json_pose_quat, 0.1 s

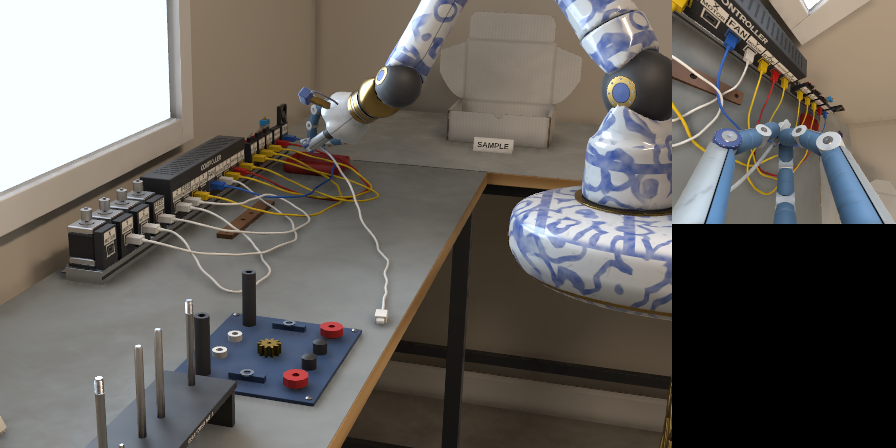R 607 -171 132, 71 -49 -51, -28 -86 44, 5, tips 0 -14 146, 2 1 140, -12 10 146. Base. Camera 111 1491 527, 25 -92 -31, -96 -27 2
{"arm": {"position": [0.607, -0.171, 0.132], "rotation": [0.267, 0.867, -0.031, 0.419], "gripper": 0.005, "thumb": [0.000, -0.014, 0.146], "index": [0.002, 0.001, 0.140], "middle": [-0.012, 0.010, 0.146]}, "base": [0.000, 0.000, 0.000]}

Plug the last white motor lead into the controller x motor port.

{"arm": {"position": [0.641, -0.141, 0.126], "rotation": [0.228, 0.868, 0.043, 0.439], "gripper": 0.000, "thumb": [0.000, -0.003, 0.140], "index": [-0.001, -0.001, 0.139], "middle": [0.000, -0.004, 0.138]}}
